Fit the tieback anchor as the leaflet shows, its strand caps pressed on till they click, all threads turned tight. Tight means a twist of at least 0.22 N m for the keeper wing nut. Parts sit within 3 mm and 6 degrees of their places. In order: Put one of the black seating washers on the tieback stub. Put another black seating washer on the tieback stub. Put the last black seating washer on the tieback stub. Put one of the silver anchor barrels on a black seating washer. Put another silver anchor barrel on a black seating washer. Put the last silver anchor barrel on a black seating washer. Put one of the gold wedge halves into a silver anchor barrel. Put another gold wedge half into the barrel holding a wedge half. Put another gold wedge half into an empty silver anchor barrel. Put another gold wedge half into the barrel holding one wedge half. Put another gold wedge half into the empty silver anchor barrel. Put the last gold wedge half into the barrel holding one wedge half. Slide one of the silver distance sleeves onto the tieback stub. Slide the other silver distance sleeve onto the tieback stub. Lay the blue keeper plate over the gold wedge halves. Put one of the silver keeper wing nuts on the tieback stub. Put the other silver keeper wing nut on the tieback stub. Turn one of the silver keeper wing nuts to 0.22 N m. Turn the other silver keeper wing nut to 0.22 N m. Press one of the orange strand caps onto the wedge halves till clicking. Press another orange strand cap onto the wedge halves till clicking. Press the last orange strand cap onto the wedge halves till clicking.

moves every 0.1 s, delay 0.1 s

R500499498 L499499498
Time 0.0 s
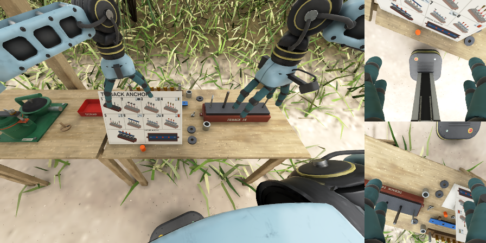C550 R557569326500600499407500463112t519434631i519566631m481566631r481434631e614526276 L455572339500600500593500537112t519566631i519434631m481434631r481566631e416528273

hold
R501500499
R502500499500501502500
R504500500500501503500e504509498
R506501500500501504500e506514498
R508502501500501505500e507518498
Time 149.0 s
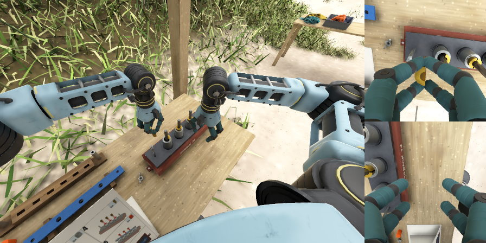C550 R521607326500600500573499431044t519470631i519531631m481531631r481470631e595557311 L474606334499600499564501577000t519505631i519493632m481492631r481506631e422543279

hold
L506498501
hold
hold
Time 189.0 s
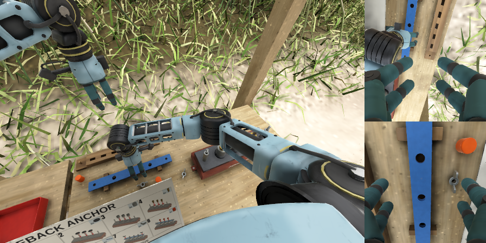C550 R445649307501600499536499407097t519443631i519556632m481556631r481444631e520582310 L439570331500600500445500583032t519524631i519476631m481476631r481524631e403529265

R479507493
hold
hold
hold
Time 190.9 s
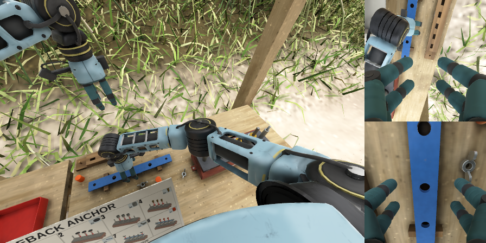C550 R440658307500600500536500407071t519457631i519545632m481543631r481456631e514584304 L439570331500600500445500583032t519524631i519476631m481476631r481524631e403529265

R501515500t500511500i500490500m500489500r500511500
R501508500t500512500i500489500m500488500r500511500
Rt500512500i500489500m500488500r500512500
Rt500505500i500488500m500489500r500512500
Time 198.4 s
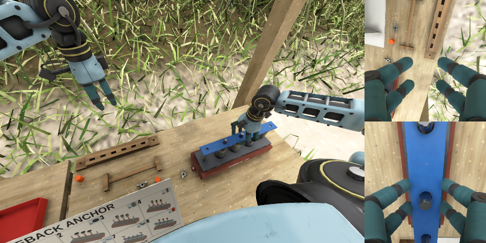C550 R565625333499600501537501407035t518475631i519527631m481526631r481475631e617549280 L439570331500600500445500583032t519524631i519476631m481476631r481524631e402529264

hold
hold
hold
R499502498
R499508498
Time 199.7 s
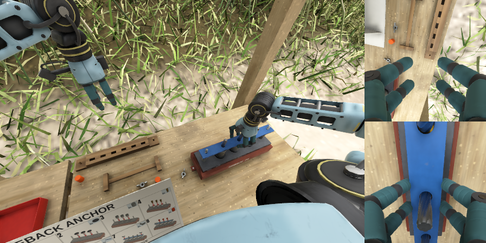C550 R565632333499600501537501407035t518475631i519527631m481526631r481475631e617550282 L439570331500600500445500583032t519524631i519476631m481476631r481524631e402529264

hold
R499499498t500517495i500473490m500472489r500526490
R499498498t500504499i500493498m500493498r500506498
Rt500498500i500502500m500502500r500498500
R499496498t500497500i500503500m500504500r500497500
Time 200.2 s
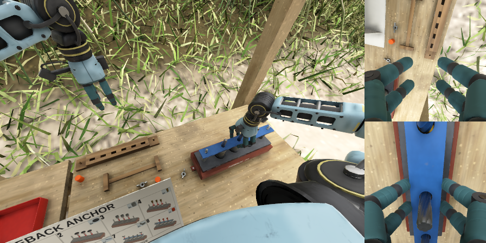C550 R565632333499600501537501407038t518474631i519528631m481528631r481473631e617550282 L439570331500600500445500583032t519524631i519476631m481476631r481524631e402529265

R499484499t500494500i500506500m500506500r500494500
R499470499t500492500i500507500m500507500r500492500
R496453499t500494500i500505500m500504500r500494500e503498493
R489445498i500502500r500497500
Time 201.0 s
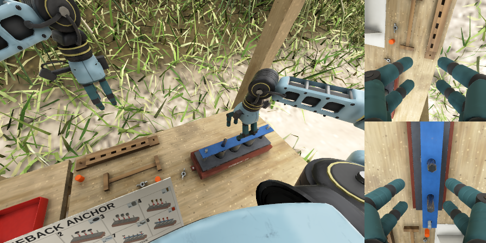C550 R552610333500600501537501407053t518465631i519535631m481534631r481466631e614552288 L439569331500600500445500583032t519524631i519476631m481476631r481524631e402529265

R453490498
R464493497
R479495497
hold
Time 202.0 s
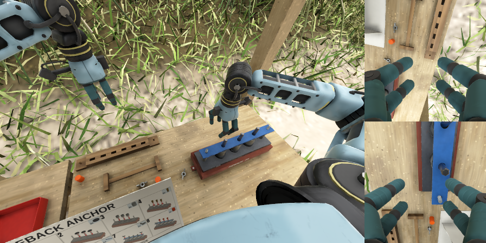C550 R538607332500600500537500407053t518465631i519535631m481534631r481466631e607556300 L439569331500600500445500583032t519524631i519476631m481476631r481524631e403529265

R500500499
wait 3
B500499499
B498495489
B494487472
B491479456
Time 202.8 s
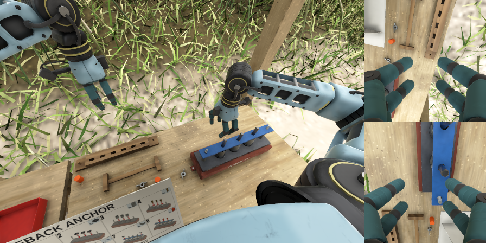C550 R538607332500600500537500407053t518465631i519535631m481534631r481466631e611556298 L439570331500600500445500583032t519524631i519476631m481476631r481524631e406529266

B489475446
B488474444
B490477452
B493484467
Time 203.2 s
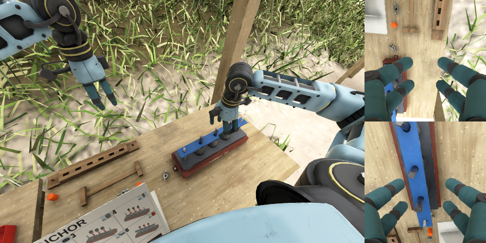C550 R537607332500600500537500407053t518465631i519535631m481534631r481466631e608556297 L439569331500600500445500583032t519524631i519476631m481476631r481524631e403528266

B497494485
hold
hold
hold
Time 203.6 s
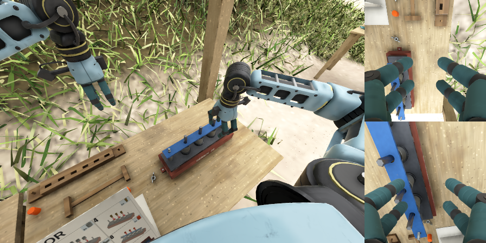C550 R537607332500600500538500407053t518465631i519535631m481534631r481466631e606556301 L438570331500600500444500583032t519524631i519476631m481476631r481524631e402529265

hold
hold
hold
hold
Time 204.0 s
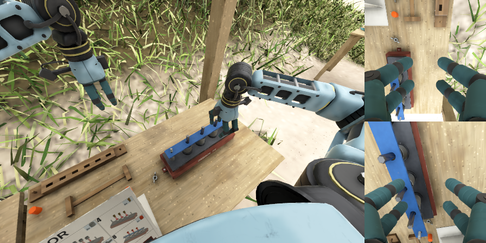C550 R538607332500600500537500407053t518465631i519535631m481534631r481466631e606556300 L439569331500600500445500583032t519524631i519476631m481476631r481524631e402529265

hold
hold
hold
hold
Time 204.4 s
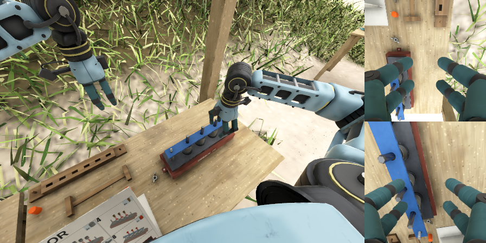C550 R538607332500600500537500407053t518465631i519535631m481534631r481466631e607556300 L439570331500600500445500583032t519524631i519476631m481476631r481524631e403529265

hold
R480503490500493500500t500506500i500494500m500494500r500506500 L495519486499500499500i500501500m500501500r500499500
R460507480500486500500t500502500i500496500m500496500r500504500 L491539473498500498500m500500501
R441510472500480500500t500511499i500483497m500483497r500517497 L487556463497500498500m500500501
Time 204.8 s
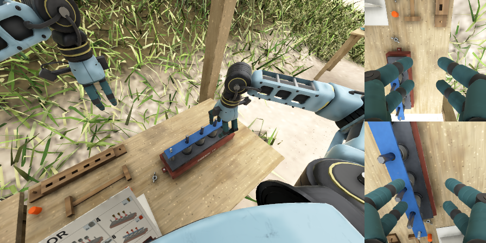C550 R534608331500600500541500409048t518468631i519532631m481532631r481468631e603557303 L438572329500600500444500583032t519524631i519476631m481476631r481524631e398531262

R433511468500477500500t500505500i500495500m500494500r500505500 L485562458496500497500m500499500
R431512467500475500500t500505500i500495500m500496500r500504500 L486564456496501497500m500500499
R432512466500475500500t500504499i500494499m500494499r500505499e438518536 L487564456496501497500
R432512466501475501500t500513497i500480494m500480494r500520494e432515531 L488564456496500497500
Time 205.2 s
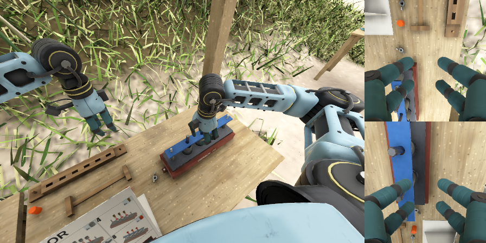C550 R513612321501600500564500423033t518475631i519524631m481524631r481476631e586564317 L434594316503600496445505583031t519524631i519477631m481476631r481523631e388540253

R431512466501475501500t500503500i500495499m500495499r500504499 L488564457495500497500
R431513466500475501500t500497502i500506502m500507502r500494502 L488565457495500498500
R431514467500475500500t500494502 L487564457496501498500
R435521468500475500500m500508502 L487564457496501498500e488523475
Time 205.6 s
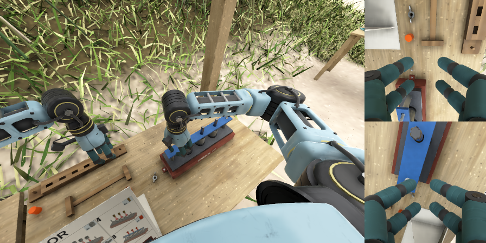C550 R489616310500600500584500445024t518478631i519518630m481519630r481481630e561569324 L430616301506599491445511583031t519524631i519477631m481476631r481523631e381550244

R440531471500475501500 L488564457496500497500e490522476
R453547477500475501500 L489563457496500497500r500501500e492522477
R468560484500476502500 L489561459497500498500e494522479
R483565491501477502500 L491554463497500498500e496518483
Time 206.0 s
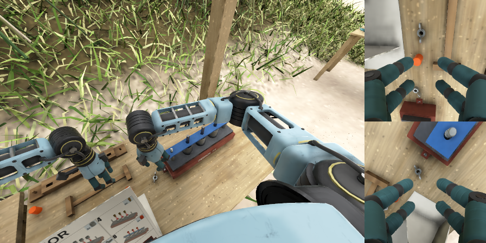C550 R470628301501600500596499472031t518476631i519523631m481523631r481477631e542575322 L426638287509599486446517583031t519524631i519477631m481476631r481523631e379557236

R494564497501479502500 L492545469497500499500
R500553500501482501500 L496528480
R502541501500487501500 L498514490
R503525501500492501500
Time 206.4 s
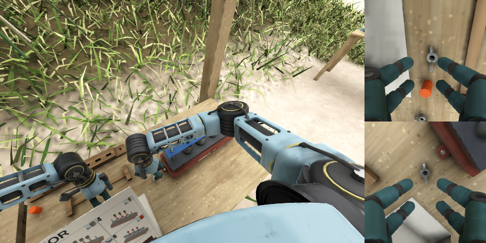C550 R467648299501600500600499495031t518476631i519523631m481524631r481477631e539581319 L423652278511598483446520582031t519524631i519477631m481476631r481524631e378561233

L501500499
hold
hold
hold
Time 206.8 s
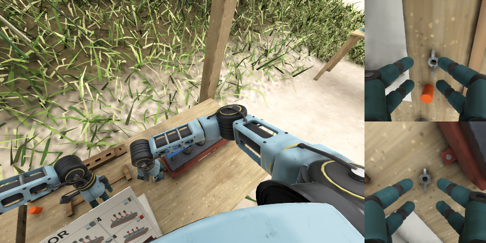C550 R467653299500600500600500500031t518476631i519523631m481524631r481477631e540582318 L423653277511598483446520582031t519524631i519477631m481476631r481524631e378561233

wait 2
L502499500
R502499500 L503499501
hold
R502500500
hold
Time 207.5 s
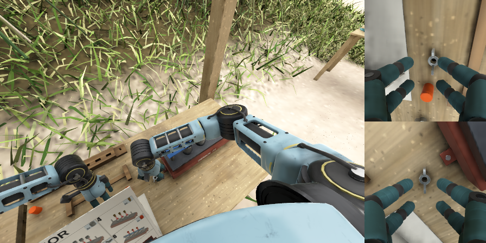C550 R467653299500600500600500500031t518476631i519523631m481524631r481477631e540582318 L423653278511598483446520582031t519524631i519477631m481476631r481524631e378561233

hold
R501508502t500505500i500495500m500495500r500505500
R500517504500499500500
R500524504t500505500i500494500m500495500r500505500
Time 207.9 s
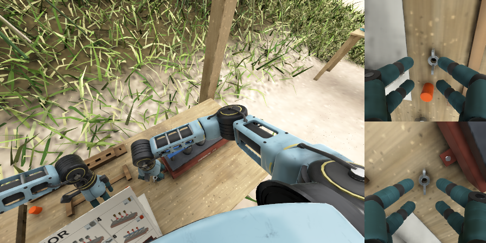C550 R467655300500600500600500500024t518480631i519520631m481521631r481480631e540583318 L423653278511598483446520582031t519524631i519477631m481476631r481524631e378561233

R500525502500499500500t500505500i500494500m500495500r500505500
R501522500t500505500i500495500m500495500r500505500
R501516500t500505500i500495500m500495500r500505500
R501509500t500505500i500495500m500495500r500505500
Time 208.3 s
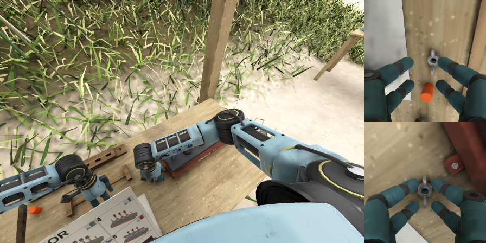C550 R467663301500600500600500501012t518486631i519514631m481515631r481485631e539586316 L423653278511598483446520582031t519524631i519477631m481476631r481524631e378561233

Rt500505500i500495500m500495500r500505500
Rt500505500i500494500m500495500r500505500
Rt500505500i500494500m500495500r500505500
Rt500505500i500494500m500495500r500505500
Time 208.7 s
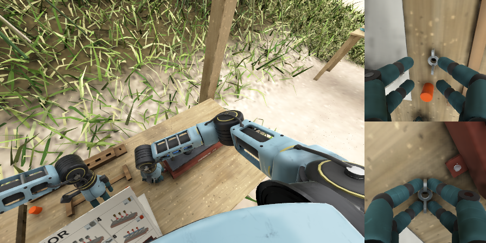C550 R467664301500600500600500501002t518491631i519509632m481510631r481490631e539586316 L423653278511598483446520582031t519524631i519477631m481476631r481524631e378561233

Rt500500499i500500499m500497500r500503500
Rt500508495i500487493m500488494r500511494
Rt500516491i500475485m500477486r500522487
Rt500521488i500469479m500470479r500530480
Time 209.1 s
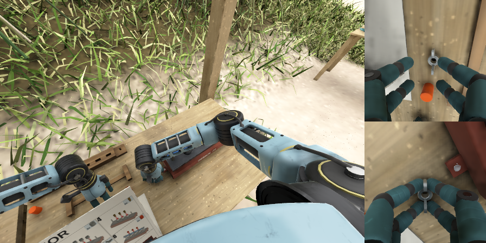C550 R467664301500600500600500501000t518493630i519508631m481507631r481492631e539586316 L423653278511598483446520582031t519524631i519477631m481476631r481524631e378561233

Rt500520489i500469480m500471481r500529481
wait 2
R501497499
R501493499
R501478499500499500500
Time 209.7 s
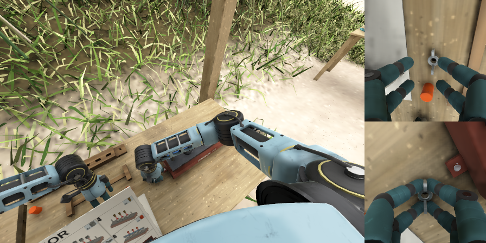C550 R467664301500600500600500501000t518493630i519507631m481507631r481493631e539586316 L423653278511598483446520582031t519524631i519477631m481476631r481524631e378561233

R501460499500498500500
R501441500500497500500
R502429499500496500500
R502421499500496500500
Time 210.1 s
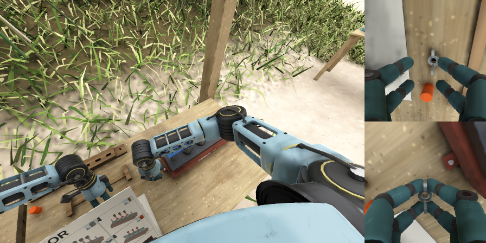C550 R467650301500600500600500503000t518493630i519507631m481507631r481493631e540579320 L423653278511598483446520582031t519524631i519477631m481476631r481524631e378561233

R504419500500495500500
R511422505500495499500
R522428512500495499500
R538444523499495499500
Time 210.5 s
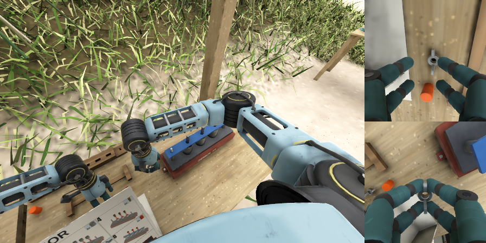C550 R469623302499600500600501509000t518493630i519507631m481507631r481493631e544568324 L423653278511598483446520582031t519524631i519477631m481476631r481524631e378561233

R553462532499495499500
R564480539499496499500
R569491542500496499500
R570496542500495499500
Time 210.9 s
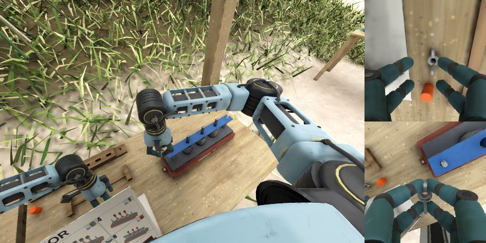C550 R486611313499600500599501514000t518493630i519507631m481507631r481493631e565562325 L423653278511598483446520582031t519524631i519477631m481476631r481524631e378561233

R570499542500495499500
R570499542500495499500
R570499543500496499500
R570499543500496499500
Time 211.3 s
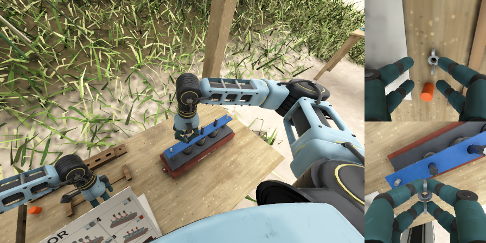C550 R509610327499600500598501520000t518493630i519507631m481507631r481493631e587560317 L423653278511598483446520582031t519524631i519477631m481476631r481524631e378561233

R570499543500496499500
R570499543501495499500
R570499543501495499500
R570499543501495499500
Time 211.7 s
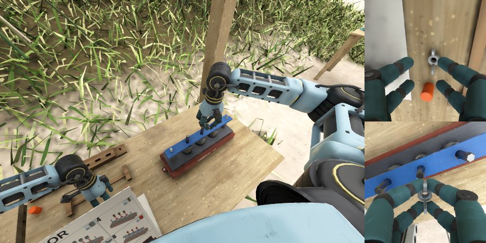C550 R532610342499600500597501525000t518493630i519507631m481507631r481493631e601557306 L423653278511598483446520582031t519524631i519477631m481476631r481524631e377561233

R569501542500496499500
R562509537500496499500
R552518531501496499500t500519490i500470481r500529481
R534525520
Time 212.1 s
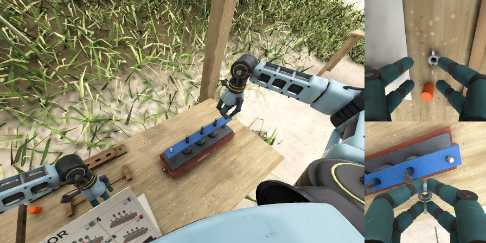C550 R554612356499600499595501530000t518493630i519507631m481507631r481493631e606556300 L423653278511598483446520582031t519524631i519477631m481476631r481524631e377561233

R519526511501498499500
R507519503
R502510500501499500500
hold
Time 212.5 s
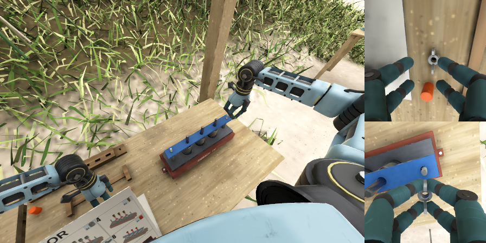C550 R560619360500600499595500532000t518493630i519507631m481507631r481493631e607557300 L423653278510598483446520582031t519524631i519477631m481476631r481524631e377561233

hold
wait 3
R499499499
R498498498
hold
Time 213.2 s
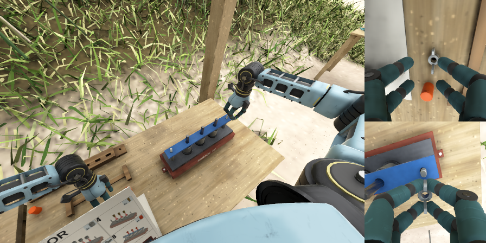C550 R560620361500600500594500533000t518493630i519507631m481507631r481493631e607557300 L423653278510598483446520582031t519524631i519477631m481476631r481524631e377561233

hold
hold
hold
R496500511 L498509501t500496500i500505500m500504500r500496500
R492501520e484503519 L497517503500498499500
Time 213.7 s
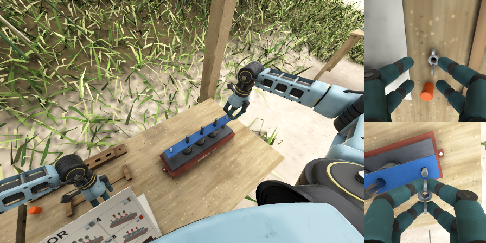C550 R560620361500600500594500533000t518493630i519507631m481507631r481493631e606557300 L423653278510598483446520582031t519524631i519477631m481476631r481524631e378562233

R492502520 L497525503t500496500i500505500r500496500
R495502512 L498526502500498500500t500496500i500505500m500504500r500496500
R498503503 L500522500t500496500i500505500m500504500r500496500
R500504499 L500515498t500496500i500505500r500496500
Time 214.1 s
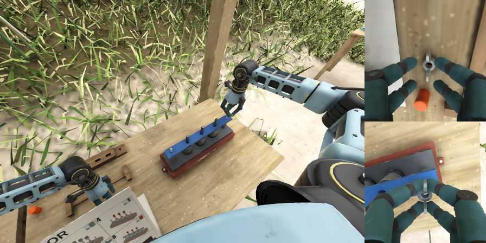C550 R558621366500600500594500533000t518493630i519507631m481507631r481493631e603558304 L422661279511598483445521581019t519518631i519483631m481481631r481519631e379565236

R500505497 L500508498t500496500i500505500m500504500r500496500
R500506498 L500504499t500496500i500505500m500504500r500496500
R500505499 Lt500496500i500505500r500496500
Lt500496500i500505500m500504500r500496500
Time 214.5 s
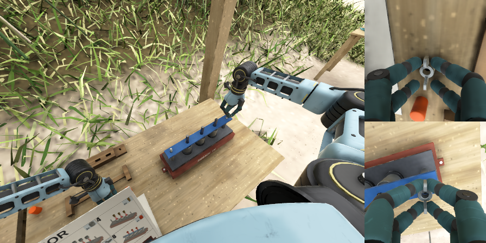C550 R558623366500600500594500533000t518493630i519507631m481507631r481493631e603559305 L422664279511598483445520581008t519513631i519489631m481486631r481514631e380567237

Rt500518491m500471481r500529480 Lt500496500i500505500m500504500r500496500
Lt500496500i500505500r500496500
Lt500501501i500500499m500504501r500496501
Li500500499m500504500r500496500
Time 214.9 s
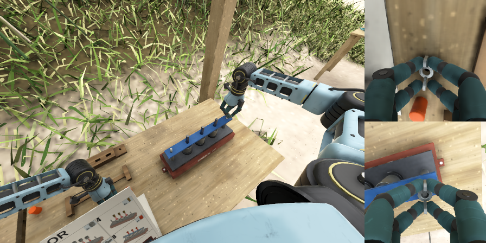C550 R558623366500600500594500533000t518493630i519507631m481507631r481493630e603559304 L422664279511598483445520581002t519510631i519492632m481489631r481510631e380567237

Lm500504500r500495500
Lt499494498i500509497m500506497r500493497
Lt499486493i500520490m500518490r500482490
Lt500480489i500529482m500528482r500472481
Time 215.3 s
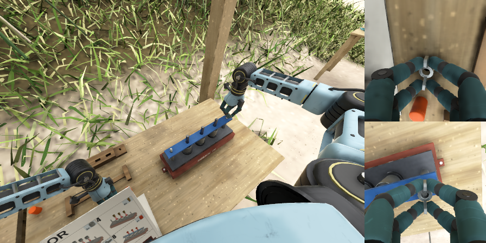C550 R558623366500600500594500533000t518493630i519507631m481507631r481493630e603559304 L422664279511598483445520581001t519510631i519493631m481491631r481508631e380567237

Lt500480489i500529481m500529481r500471480
Lm500528482r500472481
L500498499
L501494499501499500500
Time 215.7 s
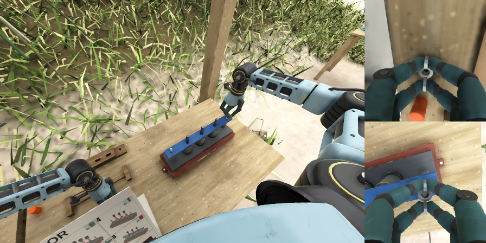C550 R558623366500600500594500533000t518493630i519507631m481507631r481493630e603559304 L422664279511598483445520581000t518508630i519494630m481492630r481507630e380567237

L505483502501496500500
L511472507500492500500
L523465515500487500500
L535464523500484500500
